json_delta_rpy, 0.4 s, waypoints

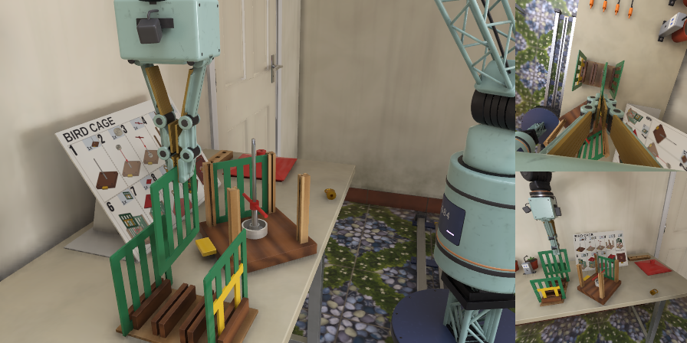R 854 440 254, 1 1 -100, 94 -33 1, 2. Base. Camera 767 1032 475, -5 -93 -37, -100 6 -1

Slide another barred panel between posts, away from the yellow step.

{"arm": {"position": {"x": -51.5, "y": -101.7, "z": 90.1}, "rotation": {"roll": -0.4, "pitch": 0.4, "yaw": 14.3}, "grip": 0.00}, "base": {"forward": -0.1, "left": 0.1, "turn_left": 0.0}}
